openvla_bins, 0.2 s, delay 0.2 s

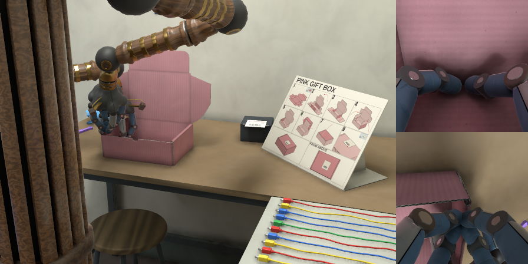R -324 -17 1676, -13 76 63, -44 -62 65, 3, tips 0 -11 180, 9 1 179, -1 11 181, -11 -1 180. L -302 33 1796, 3 95 32, 43 27 -86, 15, tips 0 19 172, 17 2 172, -1 -16 171, -17 0 172. Base. Camera 626, -1 -95 -32

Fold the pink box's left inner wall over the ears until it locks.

128 129 128 128 128 128 0 128 128 128 129 127 128 128 128 128 128 128 128 128 128 128 128 128 128 0 128 128 128 128 128 128 127 129 128 128 128 128 128 128 128
